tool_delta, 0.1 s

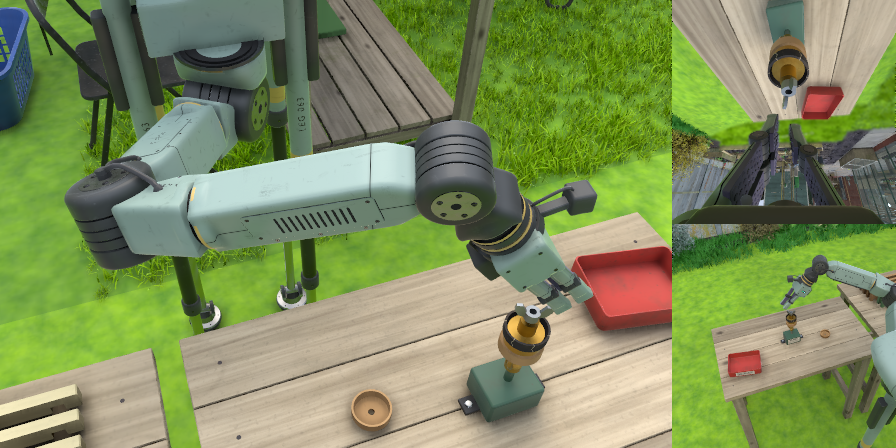R 254 562 438, 62 78 10, -17 0 99, 13. Base. Camera 808, 0 72 69, 100 0 0

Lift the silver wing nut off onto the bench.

R507503497504531507525 B500500500
